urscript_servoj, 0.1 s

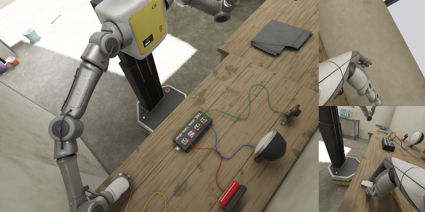R joints 16 74 -37 44 -57 97 73, 374 -630 870, -36 11 -93, 27 96 0, 9, tips 15 31 134, 17 64 136, 7 47 80, -11 43 71. L joints 26 41 18 135 -139 66 -60, 578 232 1347, 63 -76 16, -78 -62 12, 104, tips 9 10 133, 25 -112 135, 6 -113 135, -11 -113 131. Torso joints 784. Camera 697 -497 1728, -43 29 -86, 77 62 -17
servoj([0.2747, 1.2927, -0.6405, 0.7643, -0.9987, 1.7001, 1.2703]) # right
rq_move(234) # right
set_thumb([0.015, 0.031, 0.134]) # right
set_index([0.017, 0.064, 0.136]) # right
set_middle([0.007, 0.047, 0.080]) # right
set_ring([-0.011, 0.043, 0.071]) # right
servoj([0.4601, 0.7228, 0.3187, 2.3613, -2.4345, 1.1543, -1.0489]) # left
rq_move(0) # left
set_thumb([0.009, 0.010, 0.133]) # left
set_index([0.025, -0.112, 0.135]) # left
set_middle([0.006, -0.113, 0.135]) # left
set_ring([-0.011, -0.113, 0.131]) # left
set_torso([0.784])

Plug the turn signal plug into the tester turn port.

servoj([0.2757, 1.2933, -0.6405, 0.7655, -0.9987, 1.7004, 1.2719]) # right
rq_move(255) # right
set_thumb([0.017, 0.054, 0.127]) # right
set_index([0.021, 0.041, 0.126]) # right
set_middle([0.007, 0.047, 0.077]) # right
set_ring([-0.011, 0.044, 0.068]) # right
